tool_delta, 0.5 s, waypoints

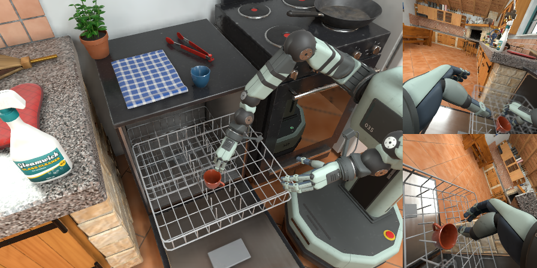R 53 837 605, -21 98 -3, -51 -14 -85, 21, tips 13 23 105, 20 56 105, 5 56 105, -9 34 56. L 232 632 441, -73 43 52, 61 10 78, 81, tips 13 10 103, 18 -89 104, 3 -89 105, -11 -90 102. Camera 1500, -2 74 68, 100 3 0

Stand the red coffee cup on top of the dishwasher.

R523494606499498499499t500500500i500499500m500500500r500500500 L500500500500500500500
